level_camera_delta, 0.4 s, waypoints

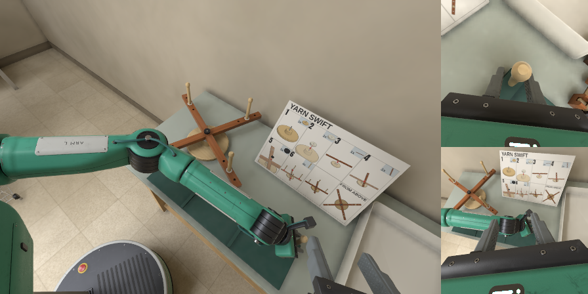R 163 287 35, 24 64 73, 95 0 -30, 56. L 272 697 124, 65 76 -6, -9 0 -100, 36. Base. Camera 779, 3 82 58, 100 -4 0

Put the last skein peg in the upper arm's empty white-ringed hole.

R500500500500500500500 L500500500500500500464 B500500500
